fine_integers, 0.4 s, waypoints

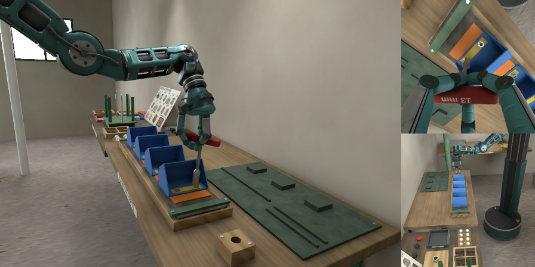R 486 -348 1025, -1 1 -100, 48 88 0, 1, tips 0 -9 150, 6 3 148, -8 5 149. Base. Camera -139 -617 1242, 90 36 -26, 39 -92 4
48573,-34799,102548,-7667,-30326,-82,58,0,-923,14973,588,340,14817,-844,487,14925,0,0,0

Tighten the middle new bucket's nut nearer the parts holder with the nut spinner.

48808,-34689,102560,-10645,-29423,-101,0,0,-472,14772,187,139,14627,-266,200,14678,-9,0,-1
